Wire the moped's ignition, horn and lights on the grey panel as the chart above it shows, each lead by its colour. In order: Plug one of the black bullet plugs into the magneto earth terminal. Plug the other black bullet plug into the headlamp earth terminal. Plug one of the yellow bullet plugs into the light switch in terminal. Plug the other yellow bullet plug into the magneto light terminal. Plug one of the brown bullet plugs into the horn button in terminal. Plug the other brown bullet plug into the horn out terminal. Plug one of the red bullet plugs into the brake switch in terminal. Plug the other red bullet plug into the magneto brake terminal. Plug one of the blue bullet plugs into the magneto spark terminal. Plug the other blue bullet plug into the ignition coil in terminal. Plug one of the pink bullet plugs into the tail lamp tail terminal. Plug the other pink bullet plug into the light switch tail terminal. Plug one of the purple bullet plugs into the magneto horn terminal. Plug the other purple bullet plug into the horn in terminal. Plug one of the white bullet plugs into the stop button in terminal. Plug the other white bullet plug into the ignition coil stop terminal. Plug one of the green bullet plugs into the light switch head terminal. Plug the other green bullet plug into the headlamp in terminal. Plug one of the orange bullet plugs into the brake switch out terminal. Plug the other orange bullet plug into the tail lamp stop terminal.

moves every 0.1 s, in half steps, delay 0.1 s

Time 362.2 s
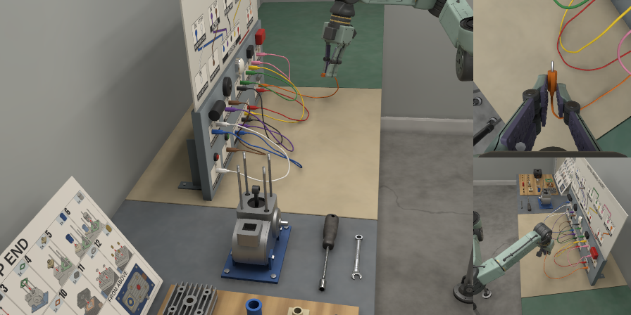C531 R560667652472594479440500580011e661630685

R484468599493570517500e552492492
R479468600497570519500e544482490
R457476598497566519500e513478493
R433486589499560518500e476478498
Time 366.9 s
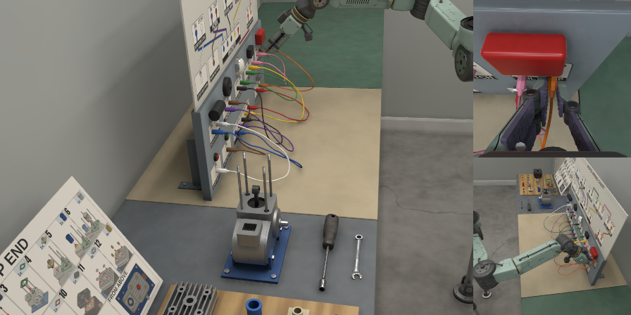C531 R515661691433573514521500598012e645630685

R485500503
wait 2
R493498501
R501498498e509494500
R503498499
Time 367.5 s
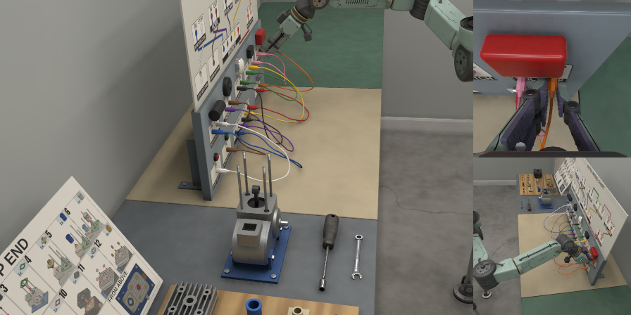C531 R515661691433573515521500598012e645630685

hold
hold
R501496498502500501510
hold
hold
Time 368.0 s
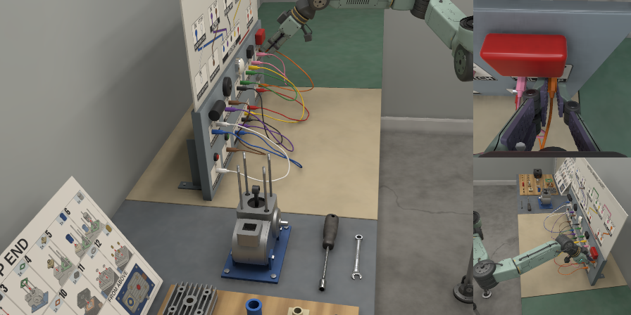C531 R515661691432572515522500598012e646629685

hold
R500502500
hold
R503500499
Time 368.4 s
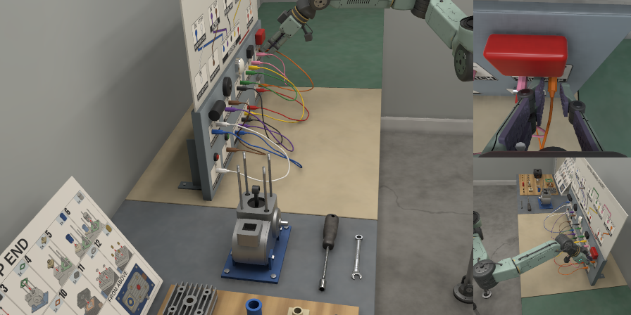C531 R515660691432572515522499598022e646629685

R508496498
R521490495
R539482492
R560478487e557486500
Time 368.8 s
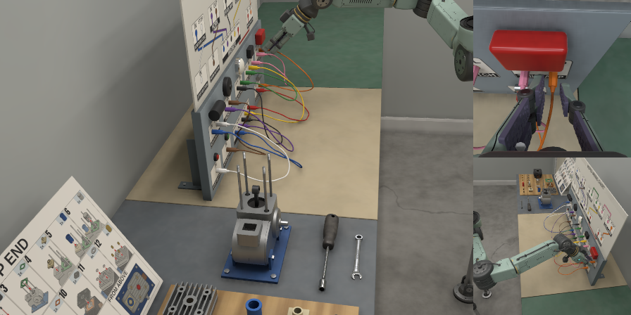C531 R518659690432572515522499598022e648629685

R576474483e574484498
R591472480499500497512e585484495
R602472476497500494500e590484490
R613472473496498486500e589478483
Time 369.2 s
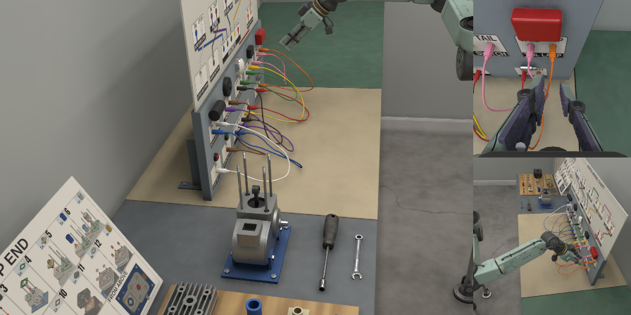C531 R537653686433573515522500598026e666625684

R619470470494498478500e577466476
R618468472492500468527e560458474
R611470472491500463500e540452474
R592474478493500464500e522456478
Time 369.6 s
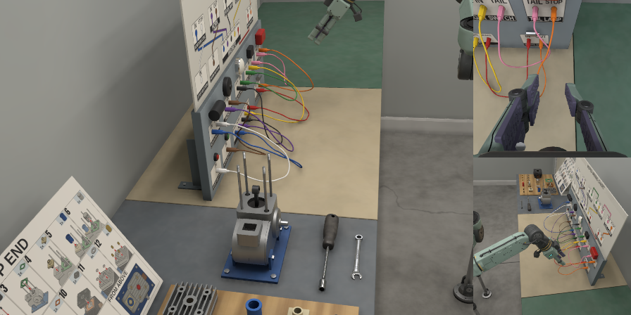C531 R558647680445582512522500598040e678620680

R567480482493500471500e507474488
R537490491495498481500e496496500
Re494502503
R503500499
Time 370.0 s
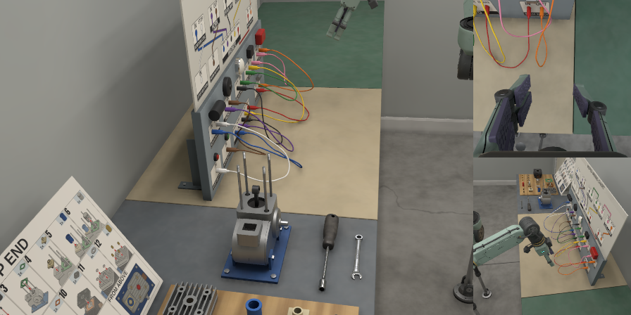C531 R570644677459591509521500598060e681614677

hold
hold
hold
hold
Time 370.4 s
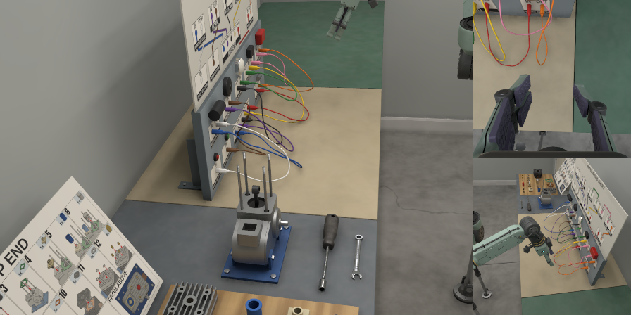C531 R570644677460591508521500598060e681615677

hold
hold
hold
hold
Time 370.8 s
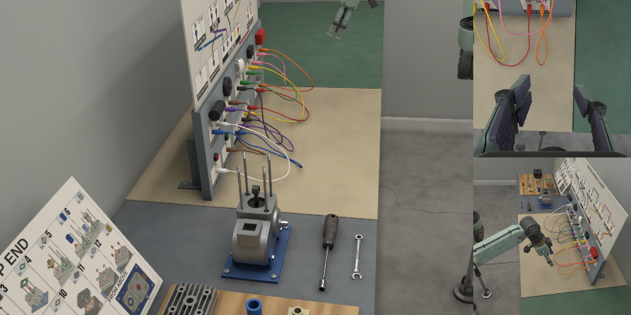C531 R570644677460591508521500598060e681614677

done
